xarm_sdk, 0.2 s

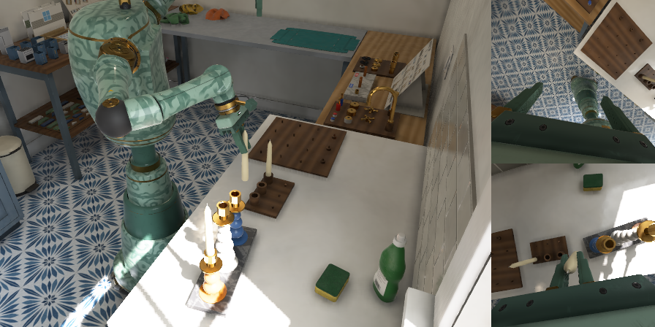R 413 -420 296, 35 -15 -93, -40 -92 0, 16. L 483 307 493, 1 0 -100, 0 -100 0, 110. Base. Camera 391 -1401 945, 2 81 -59, 100 -2 1
right.set_servo_cartesian([412.9, -420.0, 296.1, -179.9, -22.2, -23.6])
right.set_gripper_position(122)
left.set_servo_cartesian([482.5, 307.0, 492.7, 179.8, -0.8, 0.2])
left.set_gripper_position(850)
base.move(0.0, 0.0, 0.0)

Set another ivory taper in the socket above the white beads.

right.set_servo_cartesian([392.6, -463.1, 319.6, -180.4, -22.4, -29.9])
right.set_gripper_position(91)
left.set_servo_cartesian([482.1, 306.9, 493.0, 179.8, -0.8, 0.2])
base.move(-0.1, -0.1, 0.0)
